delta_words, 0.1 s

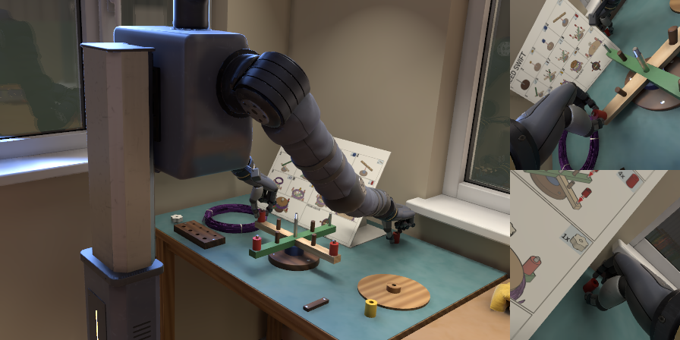R 439 631 1533, 24 93 27, 62 -36 70, 20, tips 15 23 124, 15 71 125, 6 43 74, -10 40 66, -21 39 59. L 41 565 1496, -5 99 13, -87 2 -50, 7, tips 16 -31 124, 16 -62 125, 6 -45 63, -10 -43 56, -22 -42 51. Base. Camera 658, 1 28 96, 100 -4 0

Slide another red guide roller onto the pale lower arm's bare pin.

R right 0 close 1t500501500i500499500m500500500r500500499l499500500 L right 0 tipaway 0 close 7t501488497i501511497m500500500r500500500l500500500 B500500500
